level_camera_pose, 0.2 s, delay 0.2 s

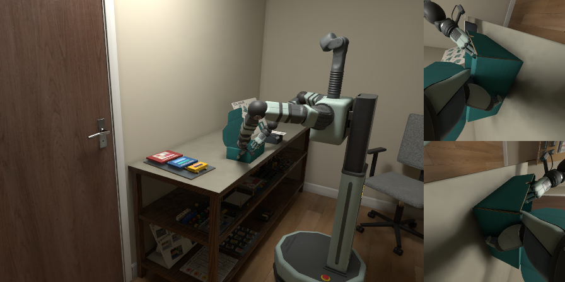R 305 615 1871, -40 84 37, -54 11 -84, 6, tips 13 31 103, 17 49 103, 4 52 103, -10 49 100. L 178 612 1672, -40 89 22, -46 1 -89, 4, tips 12 -32 103, 18 -48 104, 4 -50 104, -10 -51 101. Base. Camera 1413, 1 29 96, 100 -2 0
R576654718460584537446511416006t500500500i500500500m500500500r500500500 L545653668460589522454501411004t500500500i500500500m500500500r500500500 B500500500

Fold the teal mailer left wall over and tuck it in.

R577656718460583537447512416000t503514495i500492497r499499499 L545656668454585524454501411000t502483493i498510496m500505498r500502500
